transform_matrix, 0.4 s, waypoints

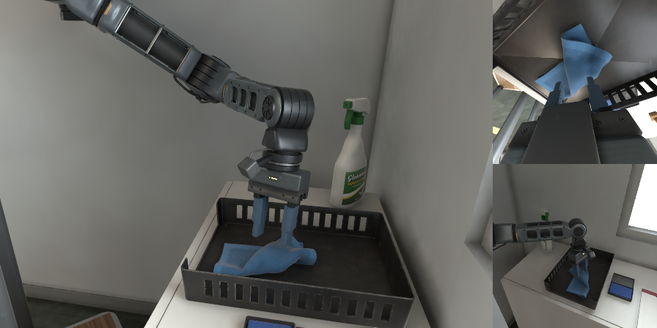R 521 -519 69, -16 -7 -98, 40 -92 0, 46. Camera 167 -933 410, 54 76 -36, 82 -57 2
matrix: 0.902 0.402 -0.158 0.521 0.395 -0.916 -0.071 -0.519 -0.173 0.002 -0.985 0.069; gripper: 0.046

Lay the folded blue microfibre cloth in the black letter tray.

matrix: 0.897 0.372 -0.238 0.519 0.360 -0.928 -0.095 -0.516 -0.256 0.000 -0.967 0.035
